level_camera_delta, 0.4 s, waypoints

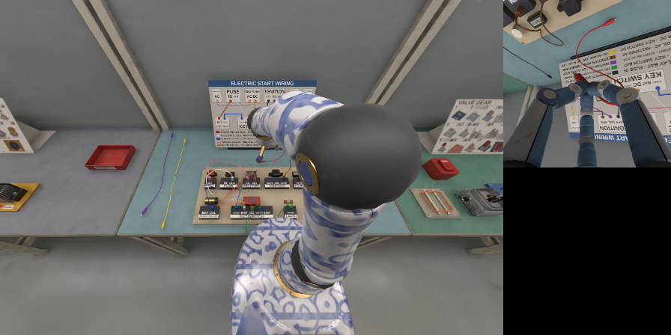R 84 512 486, 24 84 49, -62 -26 74, 0, tips 0 -8 148, 6 4 145, -7 4 145. Base. Head 0 55. Camera 769, 0 82 57, 100 0 0

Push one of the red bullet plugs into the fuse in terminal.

R363520464509531537500t500501499i488497493m511497494
